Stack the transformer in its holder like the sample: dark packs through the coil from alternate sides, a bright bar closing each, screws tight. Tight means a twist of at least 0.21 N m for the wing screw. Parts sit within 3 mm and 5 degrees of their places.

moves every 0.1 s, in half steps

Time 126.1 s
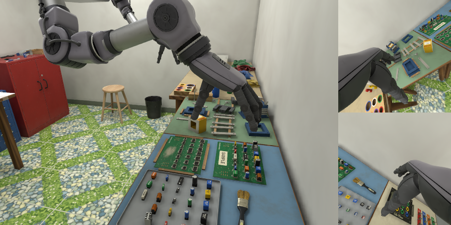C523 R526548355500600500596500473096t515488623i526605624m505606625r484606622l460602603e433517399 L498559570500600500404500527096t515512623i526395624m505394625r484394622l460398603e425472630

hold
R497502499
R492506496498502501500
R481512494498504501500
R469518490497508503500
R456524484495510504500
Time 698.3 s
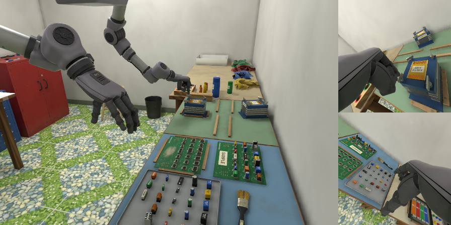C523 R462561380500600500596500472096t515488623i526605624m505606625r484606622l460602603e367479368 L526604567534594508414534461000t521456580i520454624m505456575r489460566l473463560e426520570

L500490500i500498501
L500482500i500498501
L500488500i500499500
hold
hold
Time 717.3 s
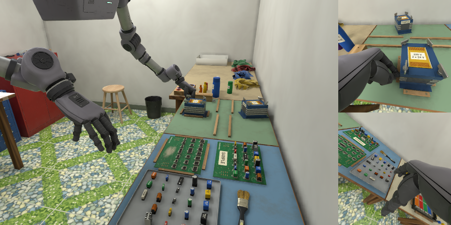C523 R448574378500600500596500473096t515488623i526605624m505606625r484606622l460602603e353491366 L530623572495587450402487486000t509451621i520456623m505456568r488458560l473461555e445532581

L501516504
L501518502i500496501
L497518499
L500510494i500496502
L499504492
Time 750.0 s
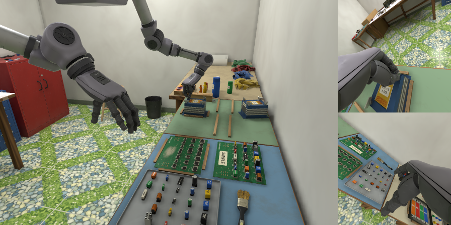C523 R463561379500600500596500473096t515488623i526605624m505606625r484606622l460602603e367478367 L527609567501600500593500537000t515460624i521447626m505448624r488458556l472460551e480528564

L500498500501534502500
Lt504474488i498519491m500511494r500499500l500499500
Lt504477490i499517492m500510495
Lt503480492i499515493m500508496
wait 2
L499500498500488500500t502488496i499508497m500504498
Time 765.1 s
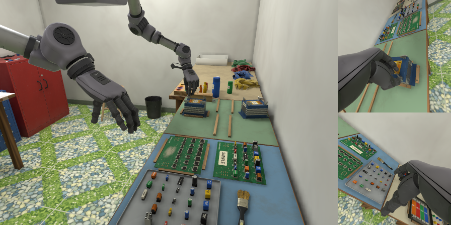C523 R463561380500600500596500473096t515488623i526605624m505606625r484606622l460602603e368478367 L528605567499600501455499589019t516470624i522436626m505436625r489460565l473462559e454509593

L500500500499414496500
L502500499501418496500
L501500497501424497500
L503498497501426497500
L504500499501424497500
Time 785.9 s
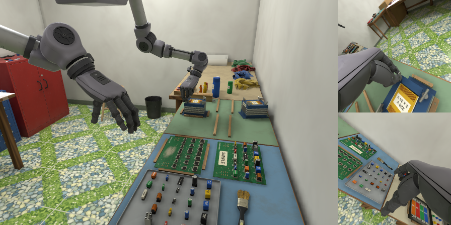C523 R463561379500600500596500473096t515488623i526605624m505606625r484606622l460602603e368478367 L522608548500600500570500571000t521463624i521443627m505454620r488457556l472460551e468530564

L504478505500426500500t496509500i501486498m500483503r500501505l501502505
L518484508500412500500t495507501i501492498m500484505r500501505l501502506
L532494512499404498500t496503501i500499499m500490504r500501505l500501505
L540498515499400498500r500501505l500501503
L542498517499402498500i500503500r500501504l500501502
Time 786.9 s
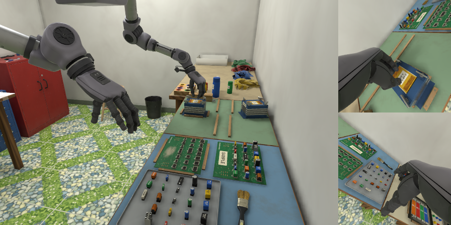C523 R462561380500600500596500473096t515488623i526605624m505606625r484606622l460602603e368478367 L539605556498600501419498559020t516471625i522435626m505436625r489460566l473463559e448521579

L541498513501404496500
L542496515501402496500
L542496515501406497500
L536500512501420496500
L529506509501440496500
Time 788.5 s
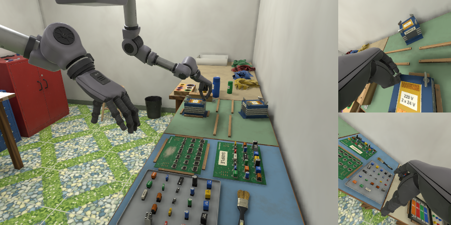C523 R462561380500600500596500473096t515488623i526605624m505606625r484606622l460602603e368478367 L551609560500600500406500465009t515465624i521441626m505440625r489460566l473463559e451533556

L500500500500502500500t500496500i499506500
L500500500500502500500t500496500i499506500m500505500
L500500500500506500500t500501500i500505500m500505500
L500500500500516500500i500501499m500505500
L500500500500530500500t501493498i500505498m500502499
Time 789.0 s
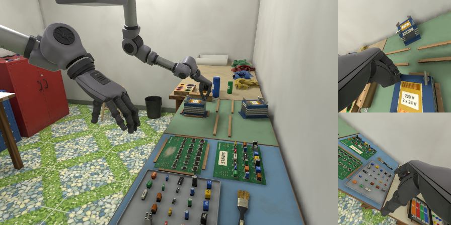C523 R463561380500600500596500473096t515488623i526605624m505606625r484606622l460602603e368478367 L551609560500600500404500471003t515465625i521446626m505447625r489460566l473463559e451533558

L498502501500554500500t501489497i499507497m500502498r500500498l500500499
L497500499498572501500t501489497r500500497l500500498
L498500501498580501500i499509497l500500497
L498502501500584500500t501490497m500503498r500500497
L498502501500584500500i499510496r500499498l500499498
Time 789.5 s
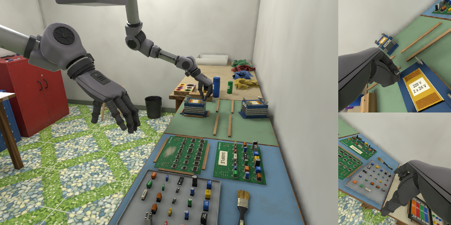C523 R463561380500600500596500473096t515488623i526605624m505606625r484606622l460602603e368478367 L551609560500600500407500535000t515462624i521446626m505448624r489460563l473462557e455527571

L498502501499586503500t501488496i499511496m500504498r500499498
L498502501499590503500t501487496l500499499
L496500501498596501500t501486495i499512496m500504498r500500499
L496500501498606501500
L498500501499610503500t501484494i499513494m500505497r500500499l500500499
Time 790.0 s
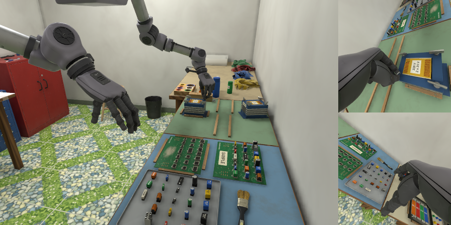C523 R463561380500600500596500473096t515488623i526605624m505606625r484606622l460602603e367478367 L550609560501600500467500595000t515461624i521446626m505448624r489459561l473461555e475522576

L498500501501610502500
L498500501501608502500t502482493i499514494m500506497r500499499l500500499
L498500501501610502500
L498500501501610504500t503480492i499515494m500507497r500499499l500499499
L498500501503608503500
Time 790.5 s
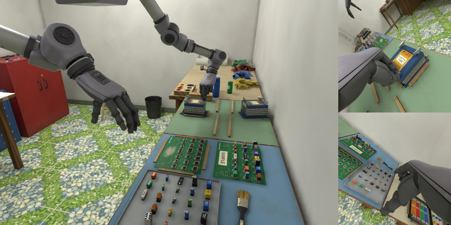C523 R463561380500600500596500473096t515488623i526605624m505606625r484606622l460602603e367478367 L550610560502600499556500583000t515460624i521446626m505447624r488458559l473461554e504520556

L498498501503598503500t503479491i499517493m500508496r500500499
L498498501503576503500t503478490m500509495r500500499l500500499
L498498501503550503500t503476489i499518492
hold
Lt503475489r500500499l500500499
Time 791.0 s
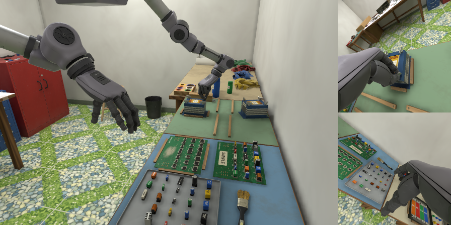C523 R463561379500600500596500473096t515488623i526605624m505606625r484606622l460602603e368478367 L550609560500600500596500528000t515461624i521447626m505448624r488458558l472461553e513517543

Lt504473487i498518491m500509495r500499498l500499499
Lt504472486i498519491m500510495
L498500501500494500500t502485494i499510496m500505497r500500499
L498500501500484500500t500500501i500499500m500499500r500501501l500501501
L498500501500474500500t500501500
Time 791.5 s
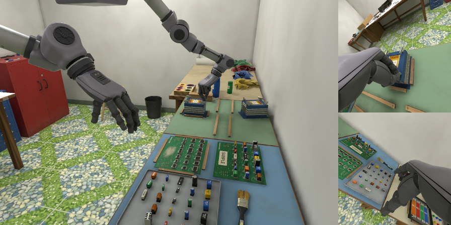C523 R463561380500600500596500473096t515488623i526605624m505606625r484606622l460602603e368478367 L550609560500600500594500533000t514462624i521447626m505448624r488458556l472460552e513517544

L500500500500464500500i500499500m500499500
L500496500500458500500t500500499i500499500r500500501
L500486500500454500500t501501499i500498500m500500499
L500480500500442500500t501504500i501495500m500497499
L501480502499426498500t501508500i501489500m500491499r500501504l500501503
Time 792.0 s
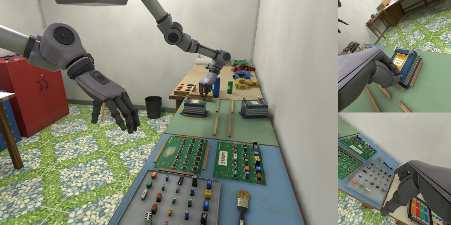C523 R462561379500600500596500473096t515488623i526605624m505606625r484606622l460602603e368478367 L550607560500600501572500569005t515465624i521445626m505444624r488458558l472461553e504520554

L501484502497412499500i501491500m500490500r500501505l500501504
L500492500497402499500t500503500m500494501r500501505l500501505
L501498497497398499500r500501504l500501504
L499500498497394499500m500501501r500501503
L500500500497396499500
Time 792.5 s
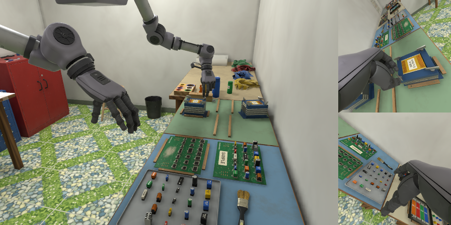C523 R462561380500600500596500473096t515488623i526605624m505606625r484606622l460602603e368478367 L550605560499600501490499599020t515470624i522436626m505436625r489460565l473463559e480521575

L502500499499396498500r500500501
L502500499499400498500
L501500497499404496500
L501500497501408496500
L504500499501412497500
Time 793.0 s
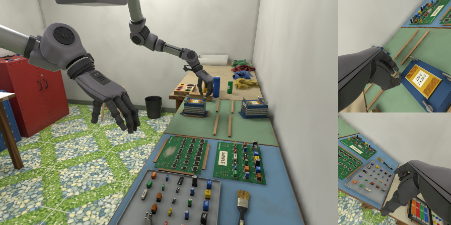C523 R462561380500600500596500473096t515488623i526605624m505606625r484606622l460602603e368478367 L550605560499600500420499560019t515470624i522436626m505436625r489460566l473463559e457523578

L504500499501412497500
L502500499501410497500
L502500499501410497500
L504502499503418497500
L504506499504432499500
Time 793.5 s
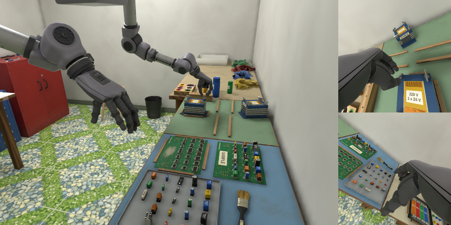C523 R462561380500600500596500473096t515488623i526605624m505606625r484606622l460602603e367478367 L551605560500600499404500473019t515470624i522436626m505436625r489460566l473463559e450531561

L502514499502456499500
L503522501
L500522500
L500510500
hold
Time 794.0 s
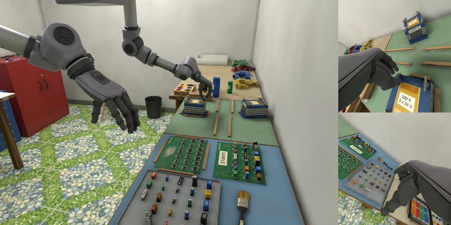C523 R462561379500600500596500473096t515488623i526605624m505606625r484606622l460602603e367478367 L551609560500600499411500455019t515470624i522436626m505436625r489460566l473463559e452534555

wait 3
Lt500499500i500503500m500502500
L500502500t500496500i499506500m500505500
Li499506500m500505500
Lt500496501i499507500m500505500
L500500500500502500500t500496500i499507499m500505499
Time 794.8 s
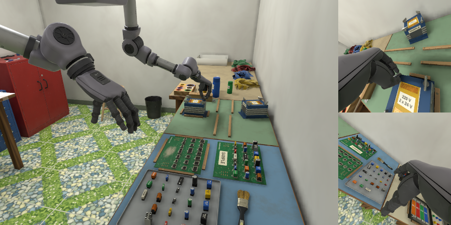C523 R462561380500600500596500473096t515488623i526605624m505606625r484606622l460602603e368478367 L551610560500600500410500455010t515466624i521442626m505442626r489460566l473463559e452534554

Lt500496500i499507499m500505500
L500500500500504500500t500494500m500505500
L500500500500506500500t500499500i500501500m500505500
L500502500500516500500t501493497i500503498m500502498
L500502500500530500500t502481492i499509496m500507495r500500498l500499498
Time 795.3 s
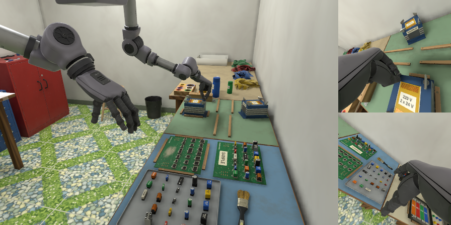C523 R463561380500600500596500473096t515488623i526605624m505606625r484606622l460602603e368478367 L551610560500600500407500462002t515464625i521447625m505447626r489460566l473463559e451533556

L498502501500554500500t504470486i499515493m500512492r500500497l500500497
L500500500500576500500i499516493
L500500500500586500500t504473487i499517492r500500497l500500498
L500500500500586500500t503473487i499518492r500500497l500500498
L498502501500586500500l500500498
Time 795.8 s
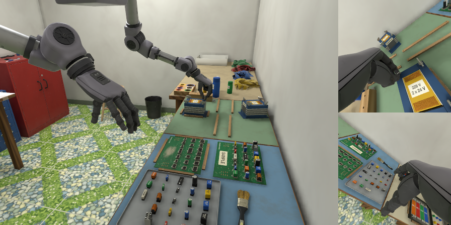C523 R462561380500600500596500473096t515488623i526605624m505606625r484606622l460602603e368478367 L551610560500600500404500528000t515460623i521447625m505448624r489460561l473462555e454528569

L498502501498586501500r500500497l500500498
L498502501498586501500
L498500501498588501500r500499497l500499498
L498500501500588500500
L498500501500590500500
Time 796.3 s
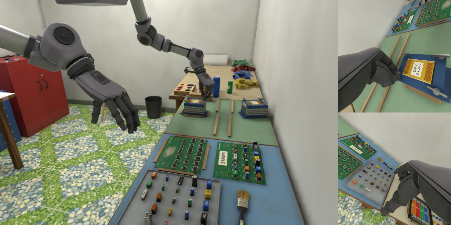C523 R463561380500600500596500473096t515488623i526605624m505606625r484606622l460602603e367478367 L550610560501600500454500589000t515460623i521447625m505448624r488459557l473462553e471522577

L500500500499576503500m500512493r500499499l500499499
L500500500499558503500
L499500498501532502500
L499500498501512502500
Lt503475488m500511494r500499499l500499499
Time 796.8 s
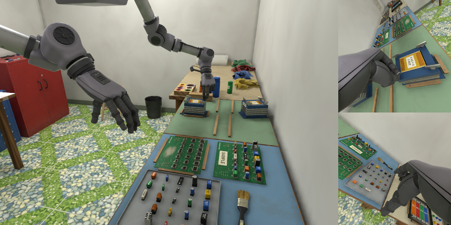C523 R463561380500600500596500473096t515488623i526605624m505606625r484606622l460602603e368478367 L550610560500600500497500600000t515460623i521447625m505448624r488458556l472461552e484523571

Lt502482493i499514494m500507496
L500500500500504500500
L498500501500534500500
L498500501500572500500
L499500503500592500500
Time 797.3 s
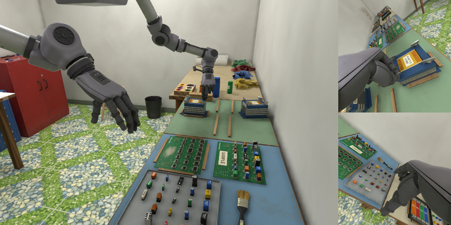C523 R463561380500600500596500473096t515488623i526605624m505606625r484606622l460602603e367478367 L550610560501600499524500597000t515461624i521447625m505448624r488457556l472460551e492522566

L499500503502598499500t503478490i499515493m500509495
L498500501503600501500t503476489i499517492m500510495
L498500501503598501500t504473487i498519491m500511494
L498500501501584502500
L499500503503560501500
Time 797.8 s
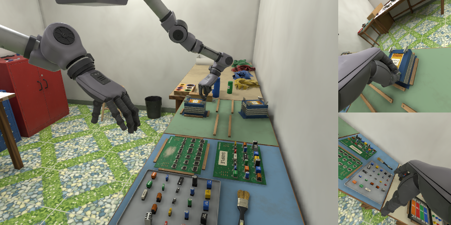C523 R463561379500600500596500473096t515488623i526605624m505606625r484606622l460602603e367478367 L550610560501600499590500544000t515461624i521447625m505449624r488457556l472460551e512516546

L501500502503538501500
hold
hold
L498500501
hold
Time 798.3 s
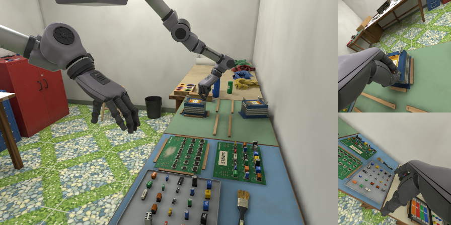C523 R463561379500600500596500473096t515488623i526605624m505606625r484606622l460602603e368478367 L550610560500600500596500529000t516461624i521447625m505449624r488457556l472460551e514516543

hold
L498500501500488500500t502477489i499517492m500508495
L498500501500476500500t501490496i499507497m500503498
L498500501500468500500t501500500i500499500m500500499
L500498500500462500500t501500500m500499500
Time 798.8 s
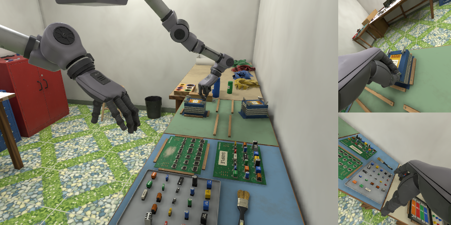C523 R463561379500600500596500473096t515488623i526605624m505606625r484606622l460602603e368478367 L550610560500600500590500543000t515462624i521447625m505448624r488457556l472460551e513516546

L501490502500456500500t501500500i500498500
L501480502499448498500t500500499m500500499
L500478500499430498500t500502500i500497500m500500499
L500482500499412498500t500506500i501493500m500495499r500501502l500501502
L502490499497404499500t500508500i501491500m500491499r500501505l500501504
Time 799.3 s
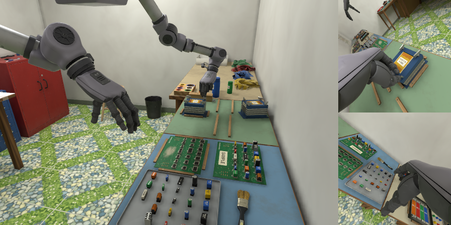C523 R463561380500600500596500473096t515488623i526605624m505606625r484606622l460602603e368478367 L550606560501600501552498586006t516465624i521443625m505444624r488457556l472460551e496522561

L499496498497398499500t500505500m500492500r500501506l500501504
L501500497497396499500m500496501r500501505l500501505
L501500497497394497500r500501505l500501504
L501498497497396497500t499500501r500501504l500501504
L499500498497396497500r500501503
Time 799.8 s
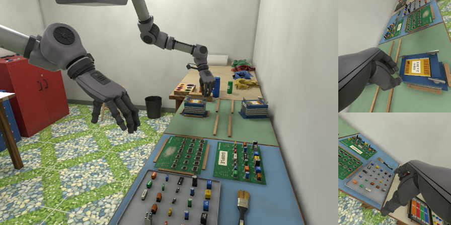C523 R462561380500600500596500473096t515488623i526605624m505606625r484606622l460602603e368478367 L550605560500600501458499591019t515470624i522436625m505437625r489459564l473462558e471521579

L501500497499402498500
L501500497499408498500
L503498497499410496500
L501498497499412496500
L501498497501410496500
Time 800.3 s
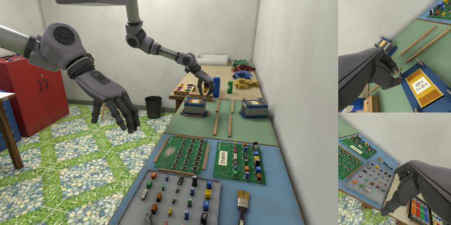C523 R462561380500600500596500473096t515488623i526605624m505606625r484606622l460602603e368478367 L550605560499600500404499526018t515470625i522436625m505437625r489460566l473462559e453526572

L504500499501410497500
L504500499501410497500
L504504499501424497500
L502510499501442497500
L502518499502468499500
